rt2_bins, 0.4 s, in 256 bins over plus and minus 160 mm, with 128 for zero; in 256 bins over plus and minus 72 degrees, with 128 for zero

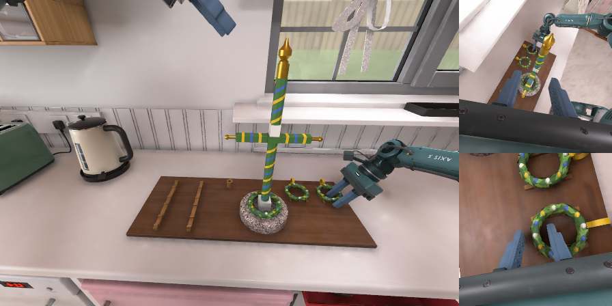R 545 -343 32, 3 53 -85, 100 -5 0, 37. L 499 10 492, 14 -70 -70, -98 -20 0, 44. Base. Head 0 31. Camera 119 0 461, 86 0 -51, 0 -100 0

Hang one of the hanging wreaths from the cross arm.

0 128 128 128 128 128 128 170 130 156 125 128 128 128 152 128 128 128 128 128
